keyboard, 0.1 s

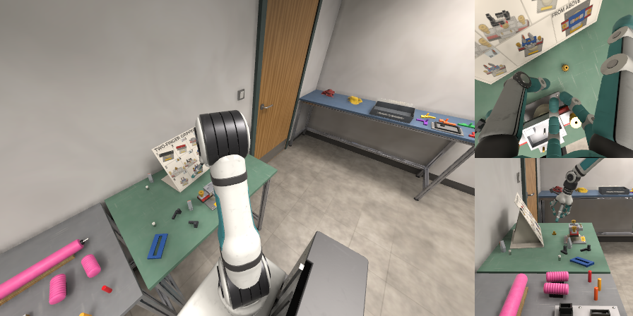R -162 621 701, -11 91 39, 86 29 -43, 24, tips 0 -24 145, 112 -36 130, 11 15 145, -11 15 146, -109 -35 133. Base. Camera 771, 0 63 78, 100 0 0

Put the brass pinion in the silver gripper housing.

> d1 f3 w8 i1 q1 z3
